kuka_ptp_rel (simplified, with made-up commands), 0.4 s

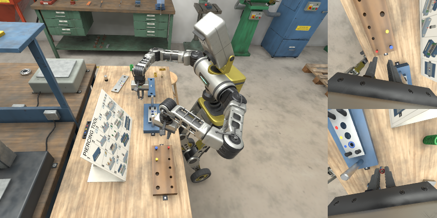R joints 80 40 -75 100 83 -100 -17, 456 -170 110, 0 0 -100, 96 -26 0, 15. L joints 101 52 -89 108 99 -97 101, 419 219 176, 0 1 -100, 70 -71 0, 29. Torso joints 416. Base. Camera 631 694 921, -26 -64 -73, -95 32 5

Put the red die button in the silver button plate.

R: PTP_REL {A1 0.26, A2 -12.93, A3 -1.40, A4 0.44, A5 -0.88, A6 -0.88, A7 13.21}
R: GRIP(0.4)
L: PTP_REL {A1 -0.12, A2 0.02, A3 -0.07, A4 0.03, A5 -0.11, A6 0.13, A7 -0.01}
SET_torso({t1 1.1})
